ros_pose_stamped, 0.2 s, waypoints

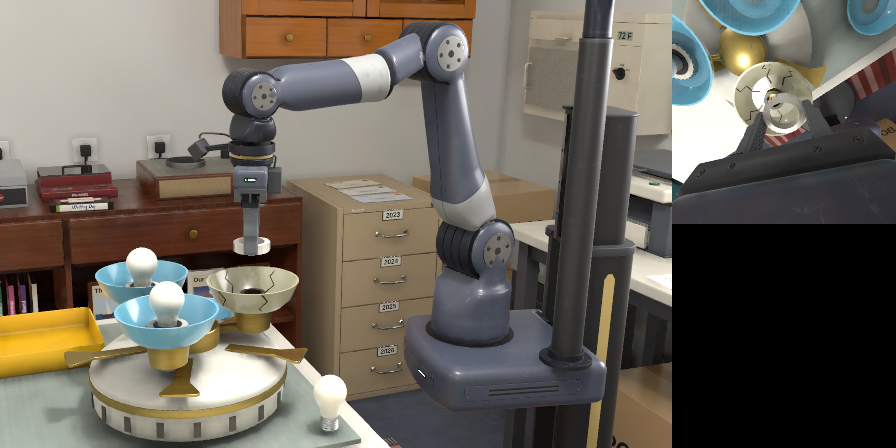R 485 169 252, 0 0 -100, -14 -99 0, 53. Base. Camera 609 1423 606, -19 -95 -25, -98 19 2
pose: {position: {x: 0.4852, y: 0.1689, z: 0.2521}, orientation: {x: 0.998, y: -0.070, z: 0.001, w: 0.001}}
gripper: {position: 0.0529}
base: {forward: 0.0000, left: 0.0000, turn_left: 0.000}

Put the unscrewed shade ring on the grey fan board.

pose: {position: {x: 0.4857, y: 0.1372, z: 0.2858}, orientation: {x: 0.955, y: -0.296, z: 0.001, w: 0.002}}
gripper: {position: 0.0432}
